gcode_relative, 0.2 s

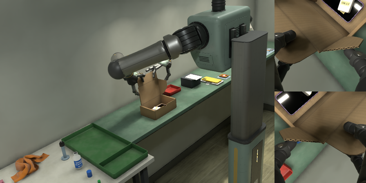R 597 -102 1053, 15 54 -83, 44 71 55, 126, tips 0 -52 145, 23 46 147, 0 103 128, -23 48 146. L 595 99 1056, 16 -56 -81, -45 69 -56, 126, tips 0 51 145, 23 -48 147, 0 -103 128, -23 -48 147. Base. Camera -737 1266 1798, 69 -60 -40, -69 -72 -11

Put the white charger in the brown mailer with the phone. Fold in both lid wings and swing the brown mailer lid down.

T1 G91 G1 X-5.3 Y5.8 Z2.9 A8.1 B0.4 C-1.8 S126.1
T1 M100 (index) 0.0 0.9 0.8
T2 G91 G1 X-5.6 Y-5.0 Z3.1 A-7.7 B0.1 C1.4 S126.0
